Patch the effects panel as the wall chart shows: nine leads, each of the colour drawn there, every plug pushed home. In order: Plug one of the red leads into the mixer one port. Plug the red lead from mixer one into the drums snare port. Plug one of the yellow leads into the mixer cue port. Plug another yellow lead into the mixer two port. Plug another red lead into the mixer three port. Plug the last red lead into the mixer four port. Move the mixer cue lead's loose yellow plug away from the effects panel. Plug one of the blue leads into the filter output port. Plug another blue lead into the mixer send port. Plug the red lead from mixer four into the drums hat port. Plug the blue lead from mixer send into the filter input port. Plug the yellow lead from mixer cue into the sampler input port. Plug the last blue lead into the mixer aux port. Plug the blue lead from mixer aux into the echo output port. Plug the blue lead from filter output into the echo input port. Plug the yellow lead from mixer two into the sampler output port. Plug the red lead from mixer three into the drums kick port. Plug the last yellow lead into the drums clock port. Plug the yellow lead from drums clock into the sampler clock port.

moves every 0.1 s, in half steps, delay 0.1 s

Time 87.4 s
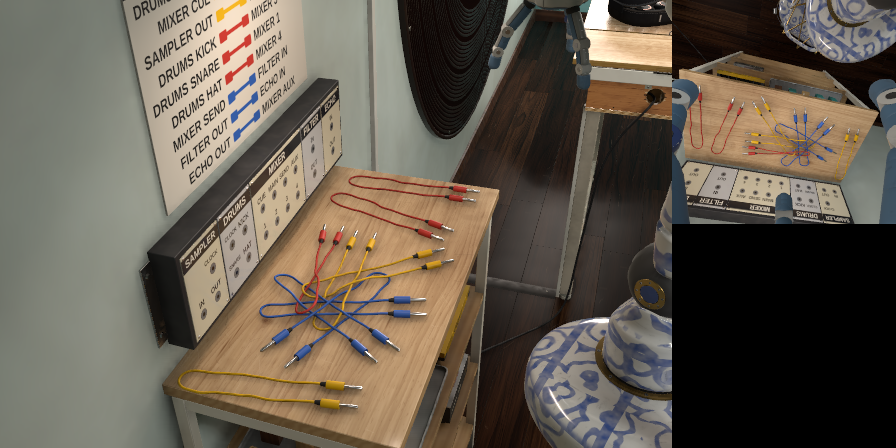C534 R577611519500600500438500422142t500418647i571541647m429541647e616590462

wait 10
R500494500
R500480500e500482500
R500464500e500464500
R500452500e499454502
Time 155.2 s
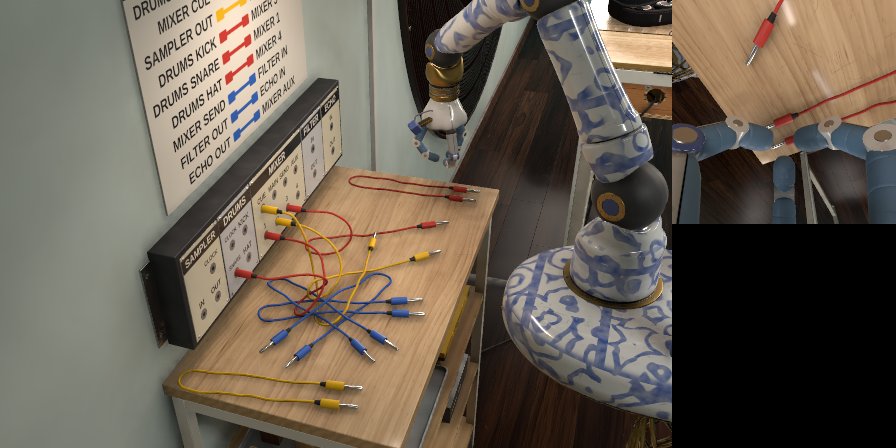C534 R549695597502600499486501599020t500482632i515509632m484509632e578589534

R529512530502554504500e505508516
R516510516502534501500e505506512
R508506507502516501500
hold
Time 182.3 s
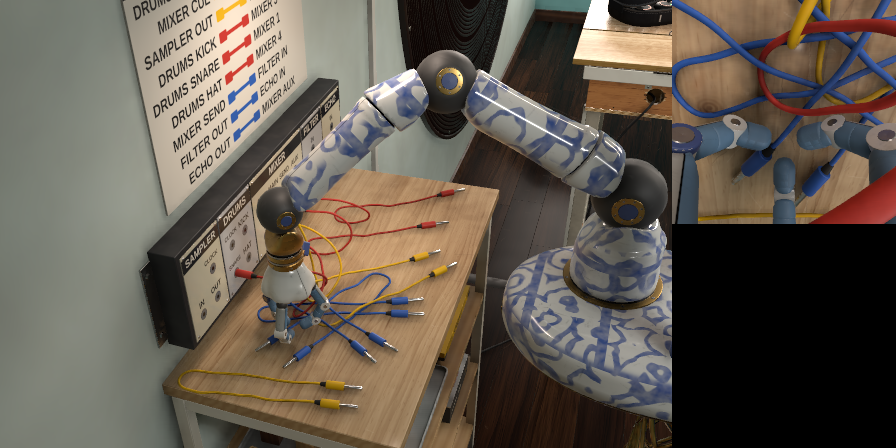C534 R470722498500600500570500429022t500481632i517509633m484510632e537618518

R500500500t500504500i495498500m504497500
Rt500504500i495498500m504497500
R500498500t500504500i495497500m504498500
Rt500504500i495497500m504498500
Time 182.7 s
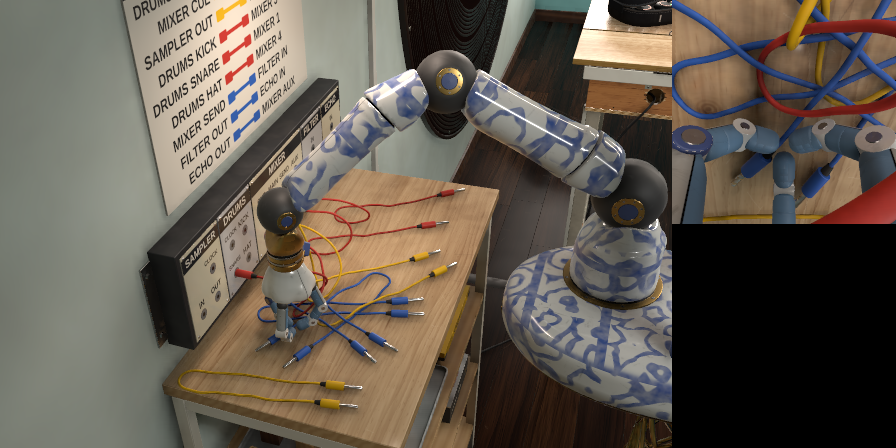C534 R470722498500600500570500429009t500487632i511506633m489506632e537618518

Rt500505500i495497499m504498500
R500498500t500505500i495497499m504497500
Rt500506499i496497498m504497500
R500492500t500501499i498498498m505497500
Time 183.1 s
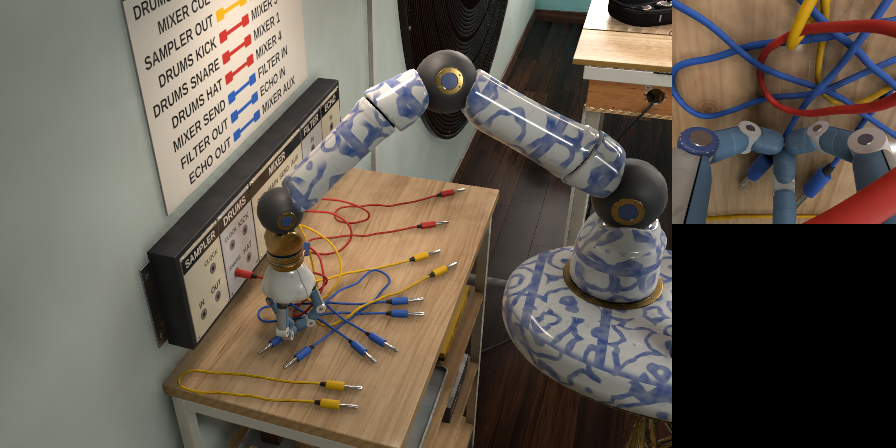C534 R470722498500600500570500429003t500491634i508505635m492505633e537618518

R500484500m504497499
R500472500t500506496i493495495m505497495
R500464500t500509494i490494493m508495492
R500464500t500511493i488493491m510494490
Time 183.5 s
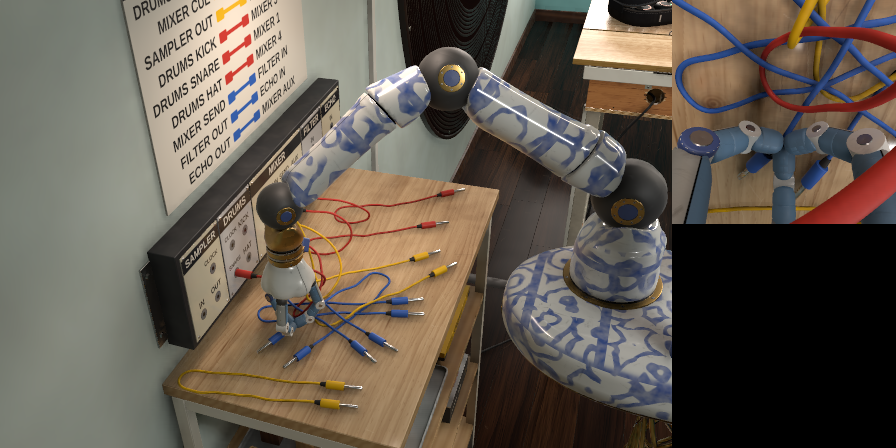C534 R470719498500600500570500429001t500491634i507505634m494504635e538616518

R500472500
R501482503
hold
R500498500
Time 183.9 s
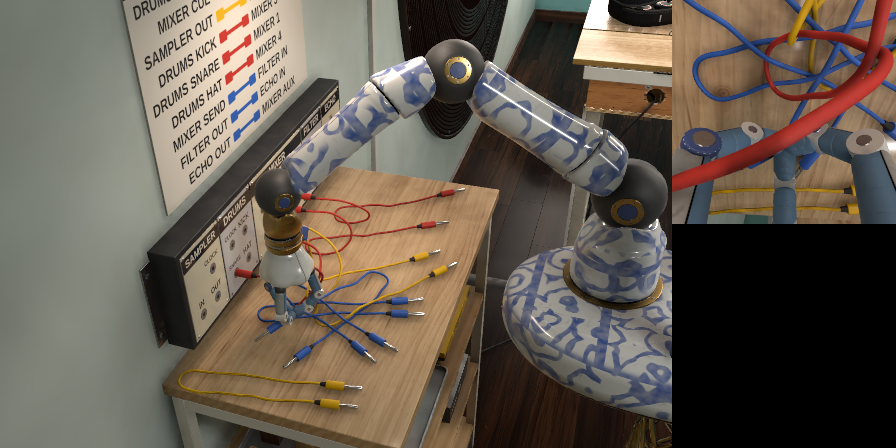C534 R470713498500600500570500429000t500492634i507505634m494504634e540613518

hold
hold
hold
R511496497
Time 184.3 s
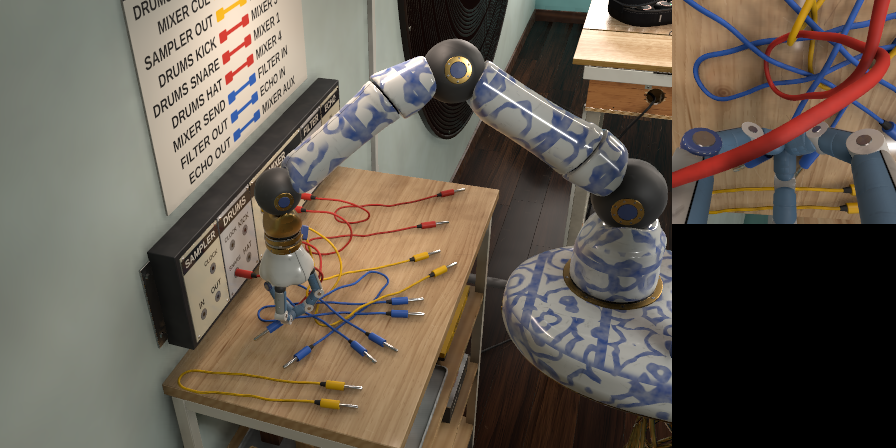C534 R470713498500600500570500429000t500492634i507505634m494504634e540613518

R525490493
R549480491499504502500
R569472491499510502500
R584468502498516503500
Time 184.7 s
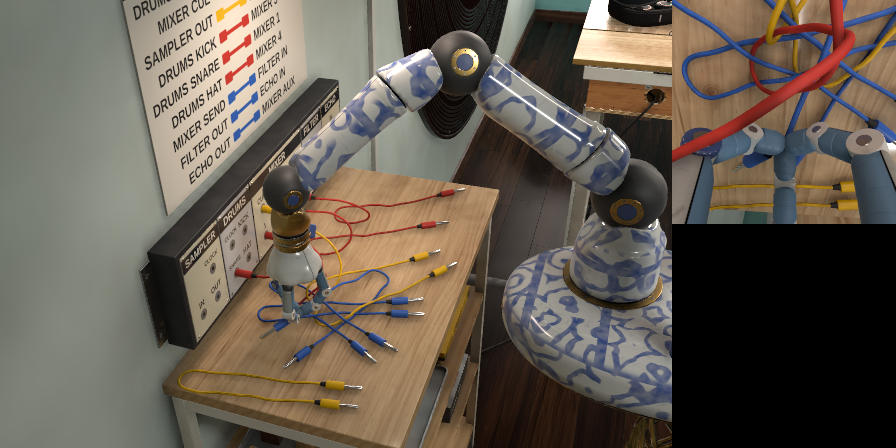C534 R475711497500600500570500428000t500492634i507505634m494504634e543609518

R589466518498522503500
R586466540495526504500
R579470556495526504500
R571474570495526504500
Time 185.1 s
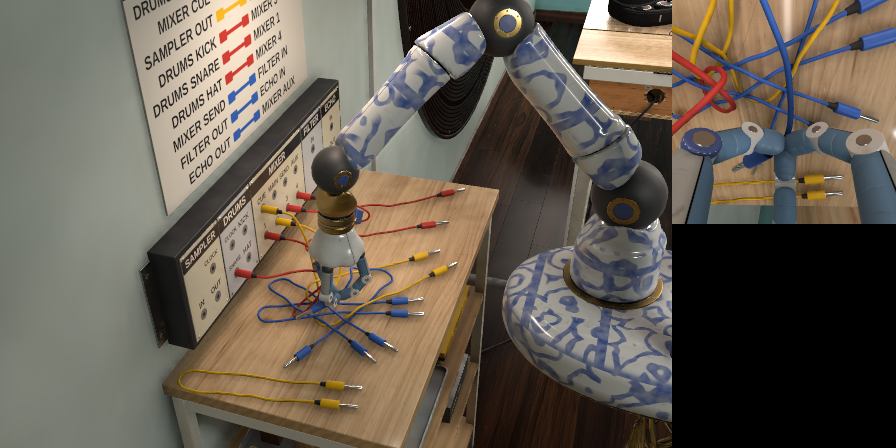C534 R492705500495600498559501419000t500492634i507505634m494504634e558594519

R564476578497528505500
R556480584498528503500
R549484588498528503500
R543486591497528505500
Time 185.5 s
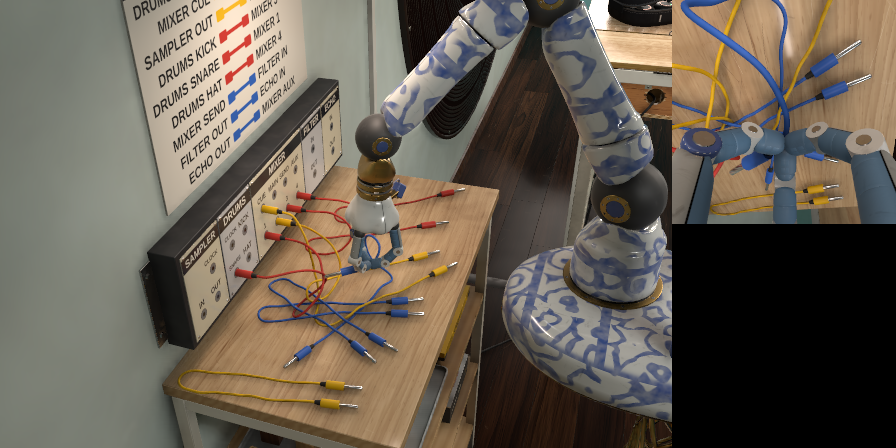C534 R506700515490599497542502409000t500492634i507505634m494504634e574586521

R539488593499528506500
R535490596499526506500
R530492597500526504500
R525494597502528505500
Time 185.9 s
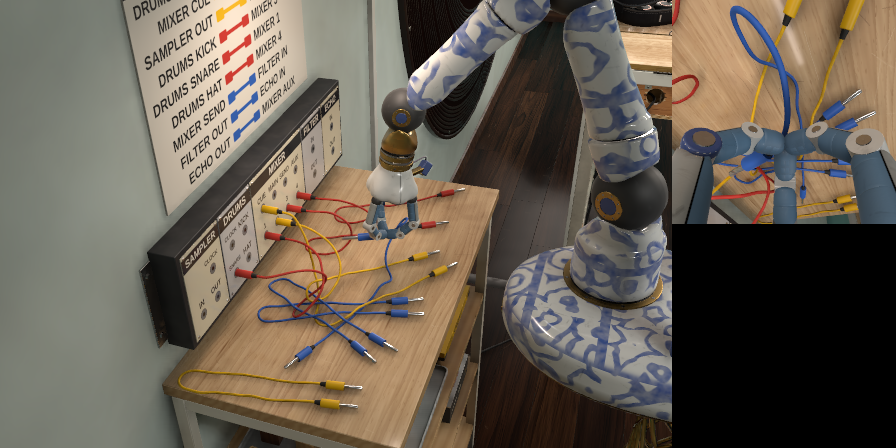C534 R513697535485599498523501403000t500492634i507505634m494504634e583583524

R521496597501528507500
R513498599501528507500
R507500601502526505500
R496502599503526506500
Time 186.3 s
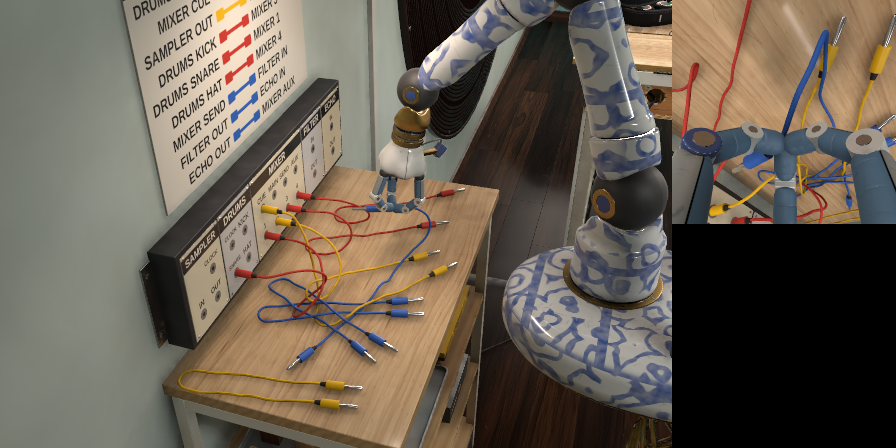C534 R517696555480598500504501400000t500492634i507505634m494505634e587584529

R486506598503526506500
R469510591503526506500
R455512583503524506500
R447512564503520506500
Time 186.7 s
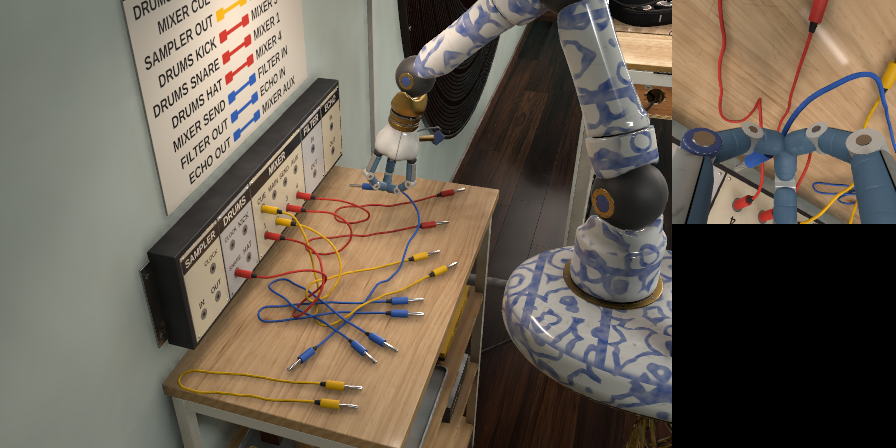C534 R514697576477597505485502401000t500492634i507505634m494505634e584589538

R448512547504514505500
R457508526
R472504512
R486500504
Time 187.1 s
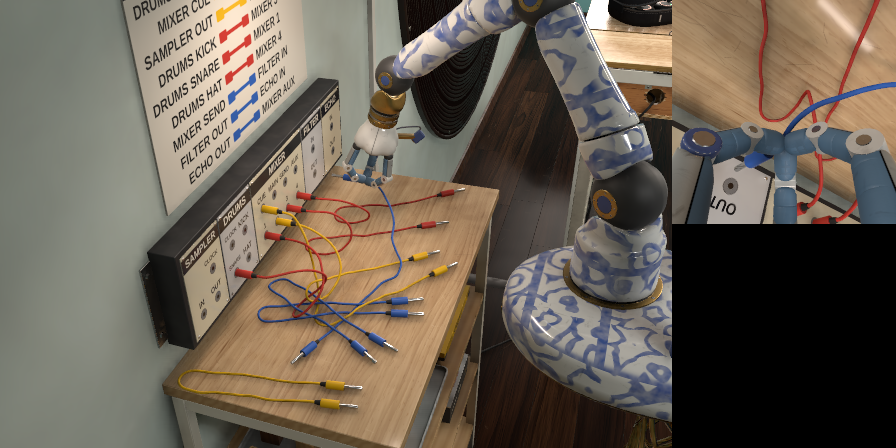C534 R504700587475596509475503403000t500492634i507505634m494505634e577595544

hold
hold
hold
hold
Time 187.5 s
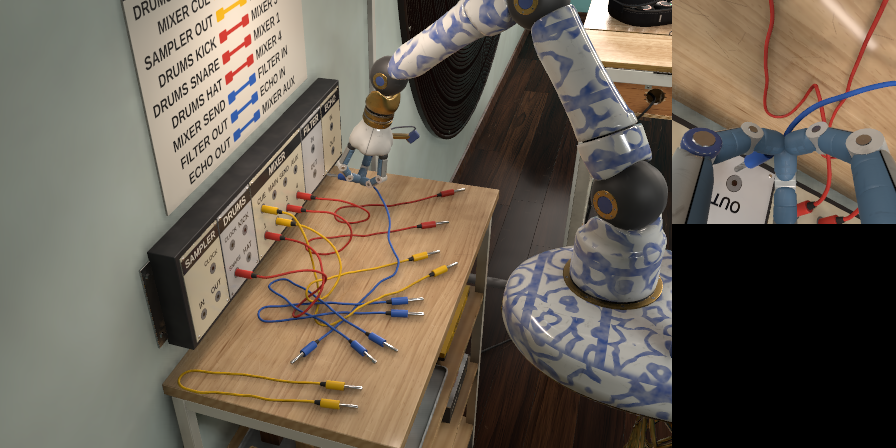C534 R503700587475596510475503403000t500492634i507505634m494505634e576596544

R493500501502494501500
R485500503505488503500
R478502506507486504500
R474502508505486503500
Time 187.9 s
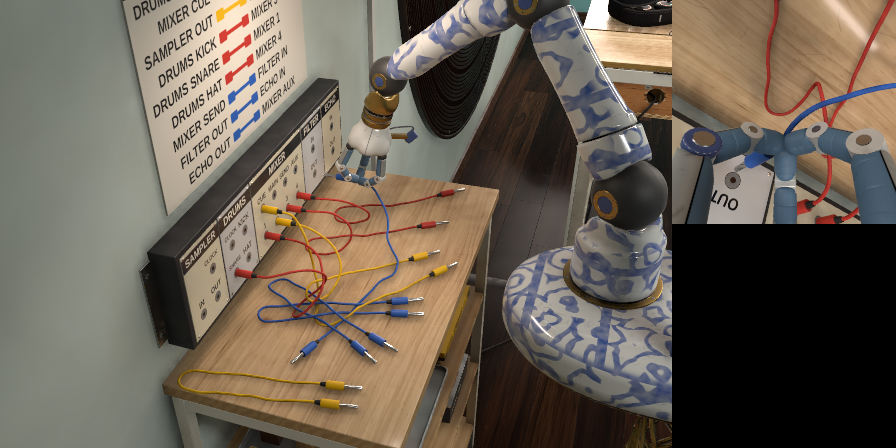C534 R501700587474596510479505402000t500492634i507505634m494505634e576596545

R475500507503490502500
R480500507
R482500508
R481500510
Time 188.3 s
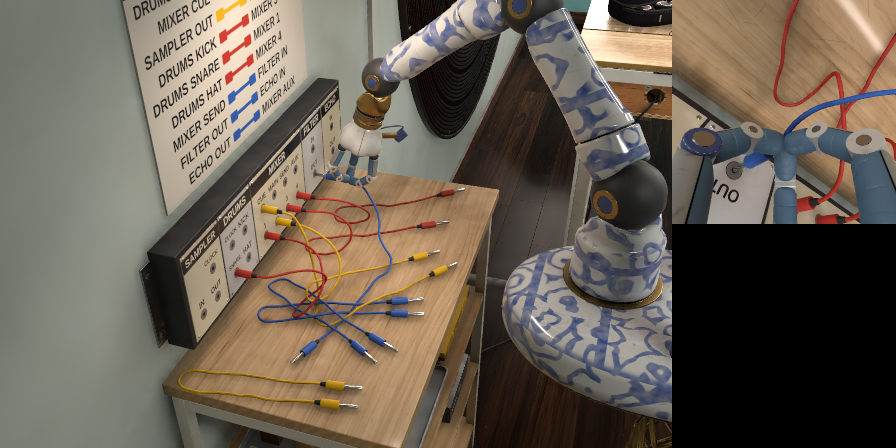C534 R496700589472595511486507401000t500492634i507505634m494505634e574599546

R479498509
R477498508
R473500510
R473502510
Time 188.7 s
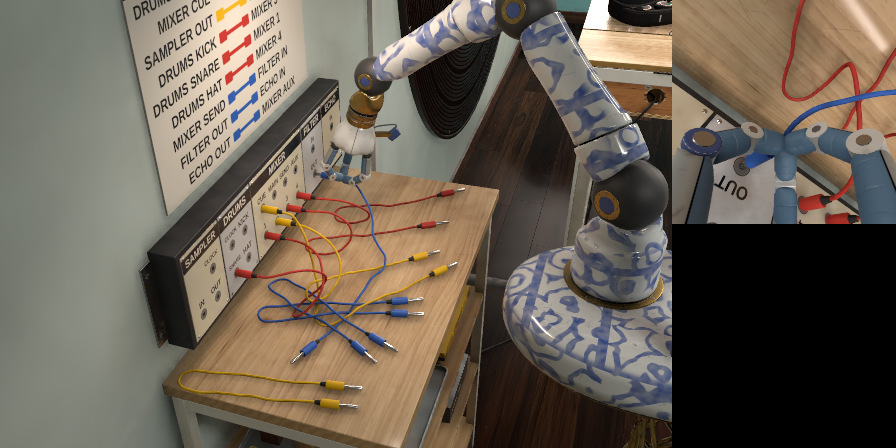C534 R493700590472595511485507401000t500492634i507505634m494505634e571601547

R469500510
R466500511
R473500510
R475498507
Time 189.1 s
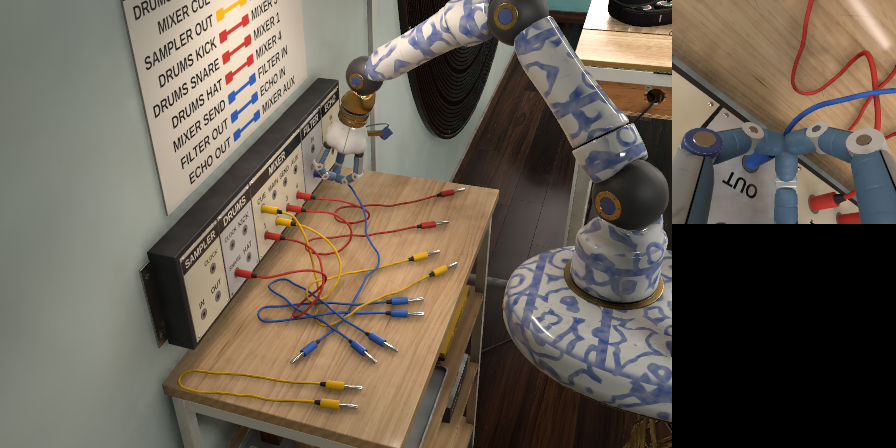C534 R489700592472595511485507401000t500493634i507505634m495506633e569604549

R475500507
R475500507
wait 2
R487500502t500506495i490493492m507493494
R497500498t500500497i497497495m501497497
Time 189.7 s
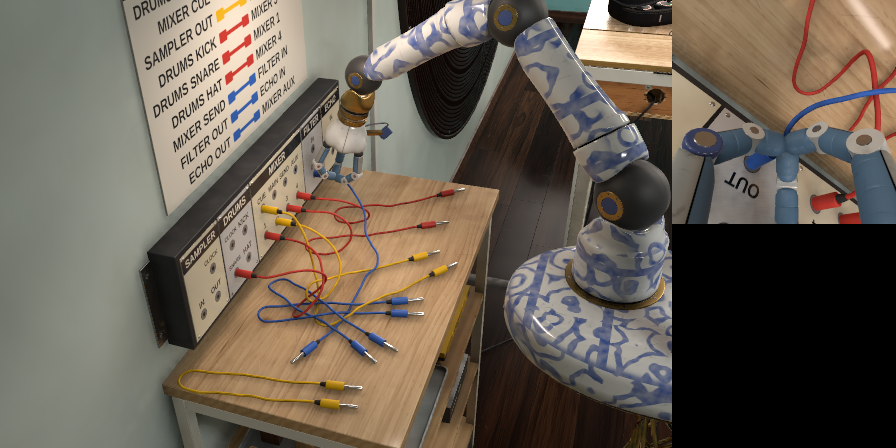C534 R489700592472595511485507401000t500493634i507505634m495506633e568604549

R499500497t500492499i505502498m493501499
R501498498t500490500i508504499m490503500
R505492496t500491500i508505499m489504501
R510486494i505503500m493503501
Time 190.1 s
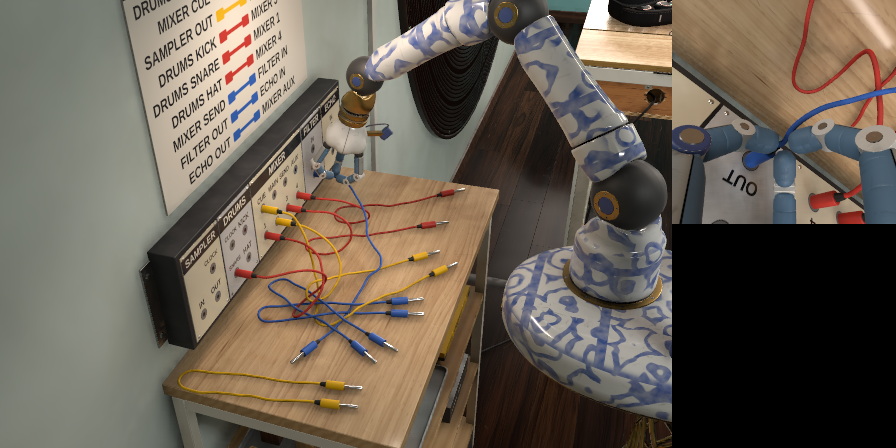C534 R489700592471595511485507401013t500485633i513507632m488507632e569603548

R516478493m498501501
R520472489500502500500i500500501
R533468470498510499500t500501500m501500500
R547466451499520497500
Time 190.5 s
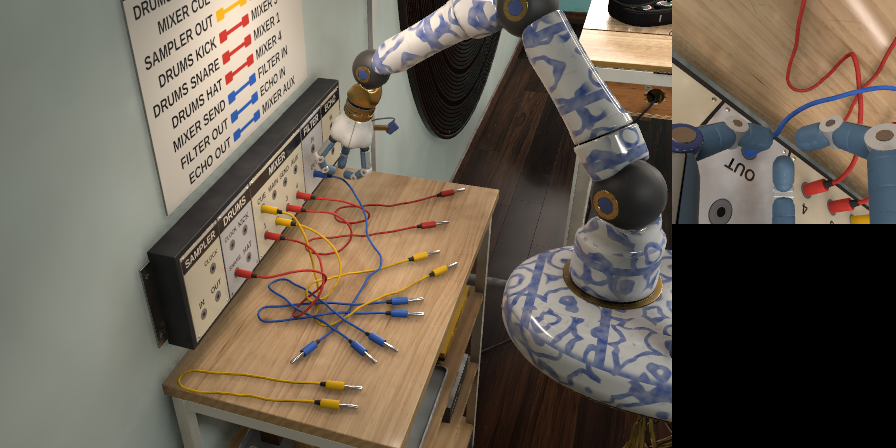C534 R493695590471595512484507402021t500482632i516509633m484509633e572599546

R547472433498540496500
R540482422496562495500
R532492415493580492500
R525496411493592492500
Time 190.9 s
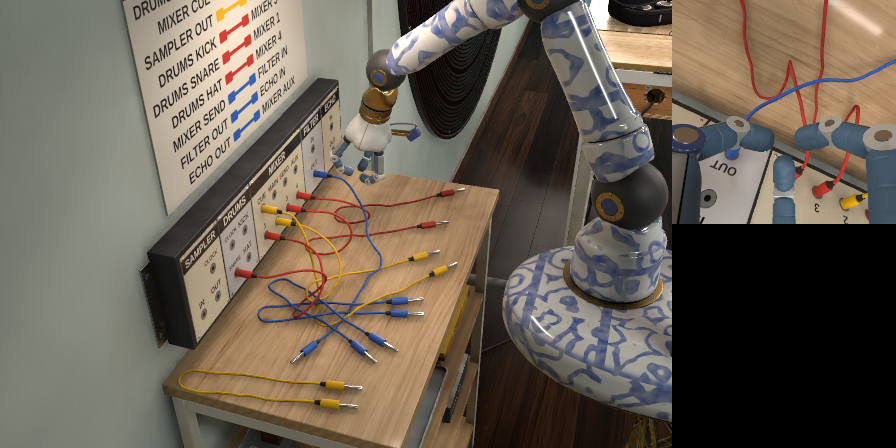C534 R502691576478596518452506412020t500483632i516509633m485509633e576589532

R519498410492596493500
R515500409491598495500
R510502409490598497500
R507502407490598497500
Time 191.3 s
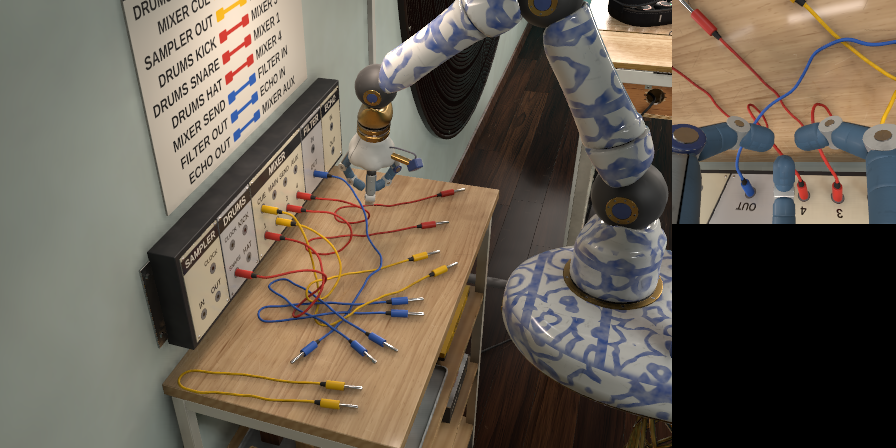C534 R507690557495598522408504462020t500483632i516509633m485509633e573585517

R504504408489600499500
R503506410490600501500
R501506409492598502500
R500506408493598505500
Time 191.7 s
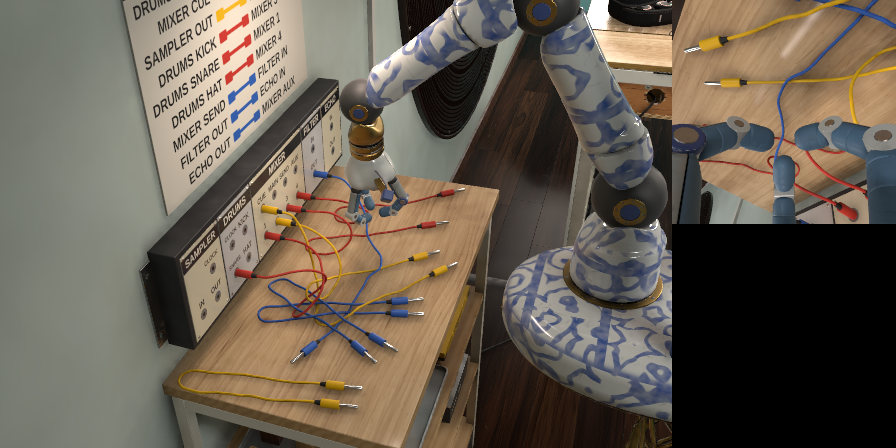C534 R508691538507599514405503531020t500483632i516509633m485509633e569585510

R497508408492598507500
R496508410493598508500
R496508410496596507500
R494508409498596508500
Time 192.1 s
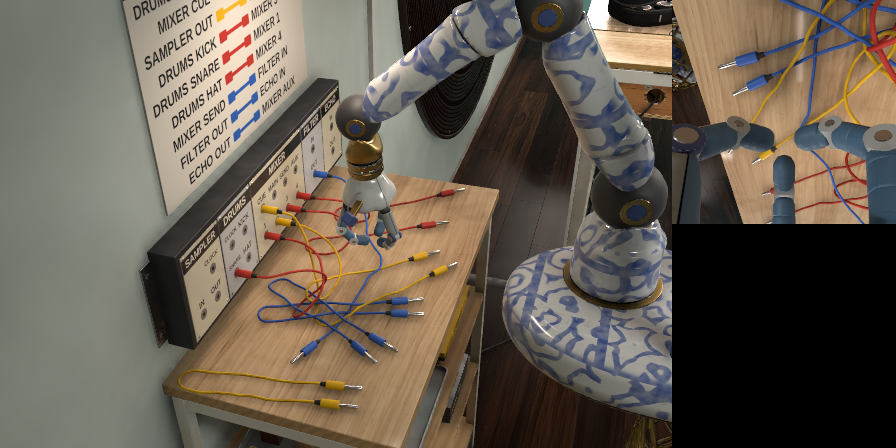C534 R508693519508600504447501585020t500483632i516509633m485509633e569585504

R493510411500598509500
R491512414500596509500
R492514424500586509500
R492514438501576507500
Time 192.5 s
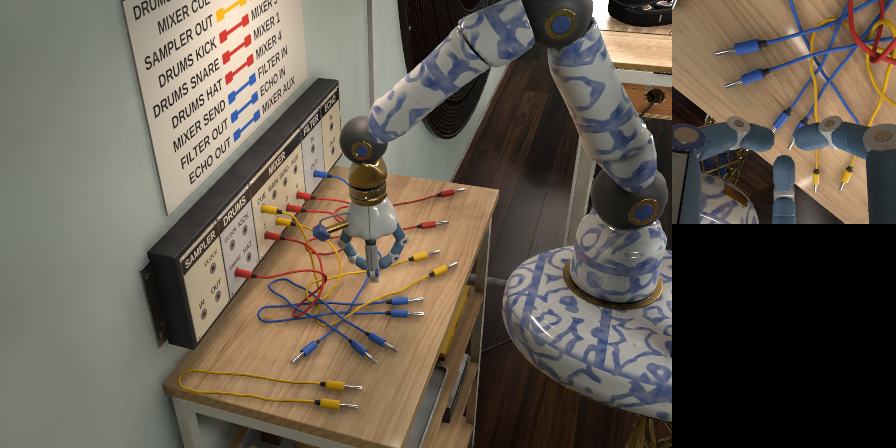C534 R506695500503600499513500599020t500483632i516509633m485509633e570585496

R494512458502556505500
R498510476501534503500
R499506490502516501500
hold
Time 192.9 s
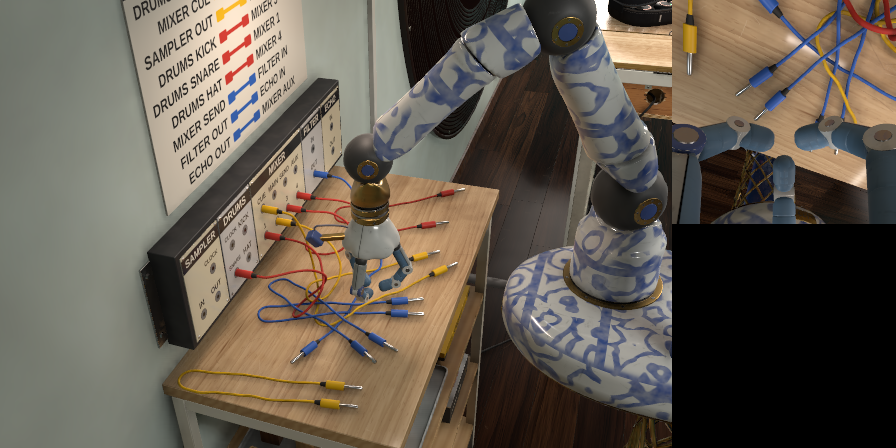C534 R506698492500600500546500589020t500483632i516509633m485509633e569585491

hold
hold
R498512503499502502500
R494530506500508500500
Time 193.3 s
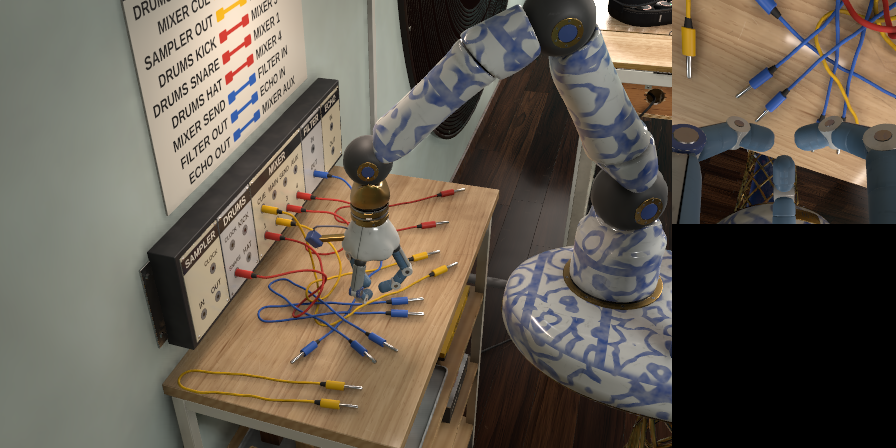C534 R505698492500600500547500588020t500483632i516509633m485509633e569585490

R490552510500518500500
R486570513500524500500
R488578514500526500500
R489578512499522502500
